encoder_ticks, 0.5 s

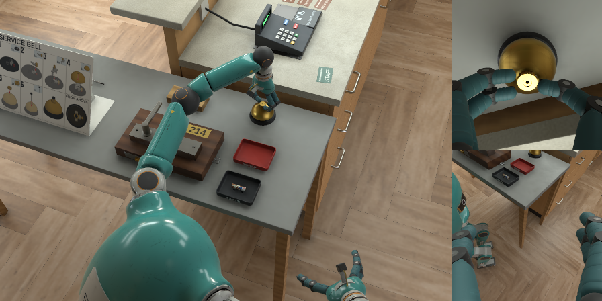R joints 5 92 81 105 -35 92 -124, 344 -323 271, 28 78 -56, 96 -26 11, 126, tips 0 -75 146, 12 74 147, -12 74 147. L joints 122 70 -70 55 -87 104 116, 643 388 57, 1 0 -100, -21 98 0, 24, tips 0 21 129, 12 -20 131, -12 -19 130. Torso joints 303. Base. Camera -147 -720 1520, 30 54 -79, 84 -54 -5
2110,3091,2964,3242,1650,3100,638,126,0,-75,146,12,74,147,-12,74,147,3435,2848,1254,2678,1058,3226,3367,24,0,21,129,12,-20,131,-12,-19,130,303,0,0,2048

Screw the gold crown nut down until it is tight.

2110,3091,2964,3242,1650,3100,638,126,0,-75,146,12,74,147,-12,74,147,3430,2855,1259,2684,1058,3224,3903,23,0,21,129,12,-20,131,-12,-19,130,303,0,0,2048
